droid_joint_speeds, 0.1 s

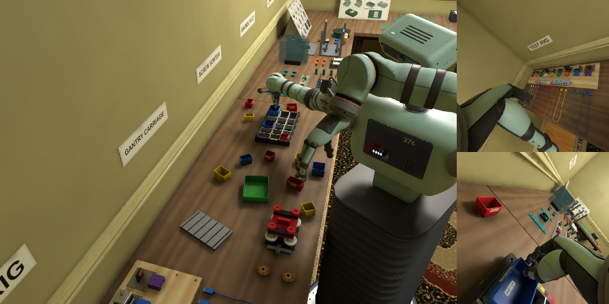R joints -36 44 81 42 39 -78 79, -268 -791 59, 2 3 -100, -85 -53 -3, 0, tips 13 33 104, 20 44 105, 5 44 106. L joints 140 43 -91 88 131 -97 103, 468 -10 514, 0 1 -100, -100 0 0, 81, tips 13 10 103, 18 -89 104, 3 -90 105. Torso joints 267. Base. Camera 974 327 985, -51 -63 -59, -76 65 -4

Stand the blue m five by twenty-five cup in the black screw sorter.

[0.04, 0.02, -0.05, -0.12, -0.04, 0.13, -0.03, 1.00, 0.000, 0.000, 0.000, 0.000, 0.000, 0.000, 0.000, 0.000, 0.000, 0.00, 0.00, 0.00, 0.00, 0.00, 0.00, 0.00, 0.00, 0.000, 0.000, 0.000, 0.000, 0.000, 0.000, 0.000, 0.000, 0.000, 0.000, 0.000, 0.000, 0.00]
